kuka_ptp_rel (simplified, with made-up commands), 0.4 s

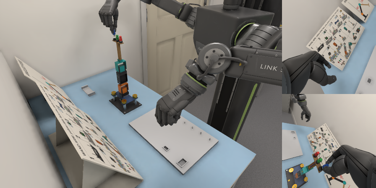R joints 119 40 -96 91 113 -66 0, 537 -94 364, 0 1 -100, 61 79 0, 1, tips 12 30 104, 13 48 106, 6 38 55, -9 35 49, -18 34 44. L joints 130 82 -123 123 73 -65 44, 473 338 213, 0 0 -100, -100 0 0, 14, tips 13 -21 105, 13 -58 105, 6 -36 62, -8 -34 56, -18 -33 50. Torso joints 632. Base. Camera 634 656 557, -21 -79 -57, -96 29 -4

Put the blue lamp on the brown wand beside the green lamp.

R: PTP_REL {A1 -1.20, A2 0.28, A3 0.09, A4 0.05, A5 0.59, A6 0.25, A7 -0.08}
R: GRIP(0.0)
L: GRIP(13.6)
